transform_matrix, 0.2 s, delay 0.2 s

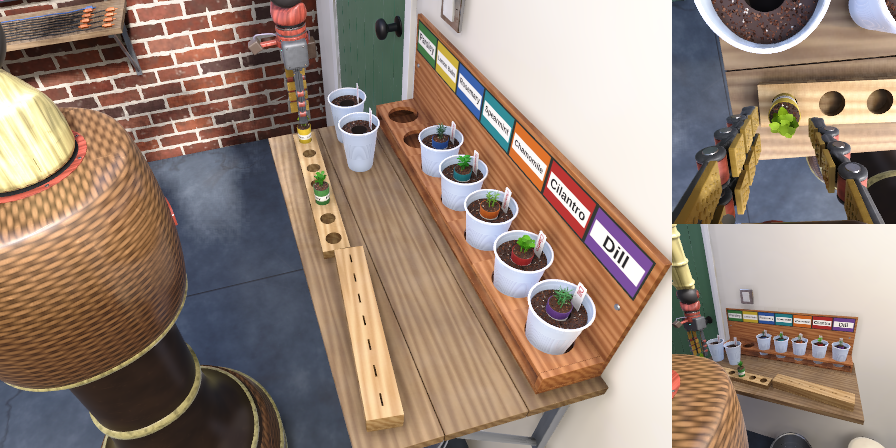R 570 196 109, 0 0 -100, -31 -95 0, 44. Base. Camera 168 -741 722, 32 64 -70, 86 -50 -6
matrix: 0.950 -0.313 -0.001 0.570 -0.313 -0.950 0.004 0.196 -0.002 -0.003 -1.000 0.109; gripper: 0.044
base: 0.000 0.000 0.000

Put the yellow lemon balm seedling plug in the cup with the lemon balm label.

matrix: 0.950 -0.313 0.001 0.571 -0.313 -0.950 0.004 0.195 0.000 -0.004 -1.000 0.072
